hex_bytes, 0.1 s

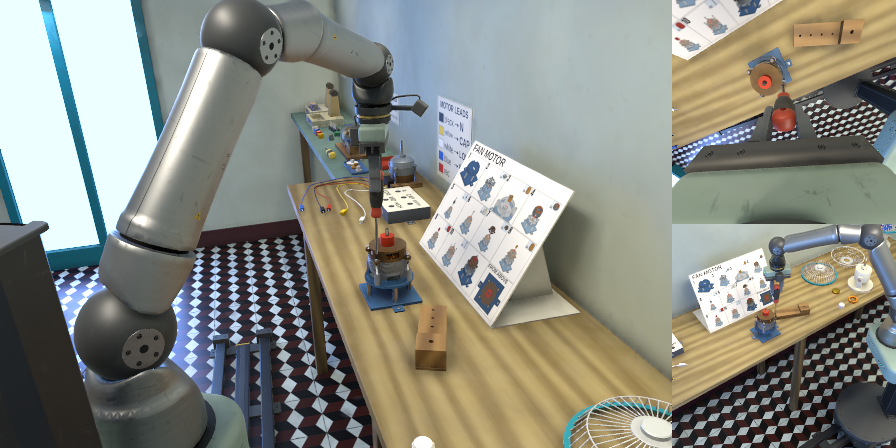R 57 333 1022, 0 100 0, -15 0 -99, 29. Base. Camera 610, -2 38 93, 100 7 0

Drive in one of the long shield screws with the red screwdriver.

7EF80A800804800A55CFC800800800
